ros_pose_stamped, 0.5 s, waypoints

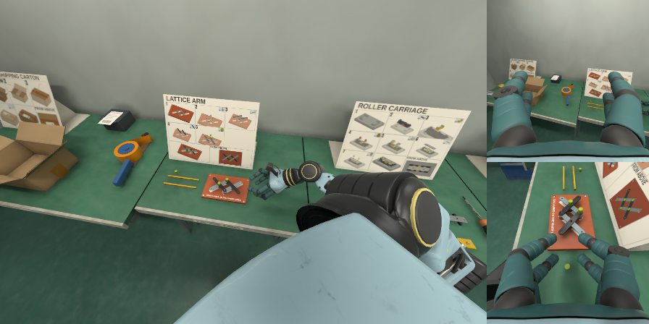R 338 -283 77, 59 52 -61, 66 -75 0, 30, tips 19 -23 131, 19 23 131, -19 23 131, -19 -23 131. L 375 375 540, 84 -55 -7, -55 -84 -1, 112, tips 19 66 131, 19 -66 131, -19 -66 131, -19 66 131. Base. Head -38 51. Camera 110 -47 628, 49 -39 -78, -62 -78 0
right_pose: {position: {x: 0.3375, y: -0.2834, z: 0.0773}, orientation: {x: -0.839, y: -0.319, z: -0.412, w: 0.154}}
right_gripper: {position: 0.0295}
right_thumb: {thumb_x: 0.0185, thumb_y: -0.0231, thumb_z: 0.1313}
right_index: {index_x: 0.0186, index_y: 0.0227, index_z: 0.1309}
right_middle: {middle_x: -0.0186, middle_y: 0.0228, middle_z: 0.1307}
right_ring: {ring_x: -0.0186, ring_y: -0.0228, ring_z: 0.1311}
left_pose: {position: {x: 0.3755, y: 0.3754, z: 0.5403}, orientation: {x: 0.700, y: -0.213, z: 0.655, w: 0.191}}
left_gripper: {position: 0.1117}
left_thumb: {thumb_x: 0.0186, thumb_y: 0.0661, thumb_z: 0.1310}
left_index: {index_x: 0.0186, index_y: -0.0662, index_z: 0.1310}
left_middle: {middle_x: -0.0186, middle_y: -0.0662, middle_z: 0.1310}
left_ring: {ring_x: -0.0186, ring_y: 0.0662, ring_z: 0.1310}
base: {forward: 0.0000, left: 0.0000, turn_left: 0.000}
head: {pan: -0.670, tilt: 0.892}

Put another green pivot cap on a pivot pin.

right_pose: {position: {x: 0.3308, y: -0.2872, z: 0.0575}, orientation: {x: -0.839, y: -0.320, z: -0.411, w: 0.156}}
right_thumb: {thumb_x: 0.0185, thumb_y: -0.0232, thumb_z: 0.1314}
right_index: {index_x: 0.0186, index_y: 0.0226, index_z: 0.1313}
right_middle: {middle_x: -0.0186, middle_y: 0.0221, middle_z: 0.1315}
right_ring: {ring_x: -0.0186, ring_y: -0.0225, ring_z: 0.1310}
left_pose: {position: {x: 0.3758, y: 0.3753, z: 0.5402}, orientation: {x: 0.700, y: -0.213, z: 0.655, w: 0.190}}
base: {forward: -0.0001, left: 0.0000, turn_left: 0.001}
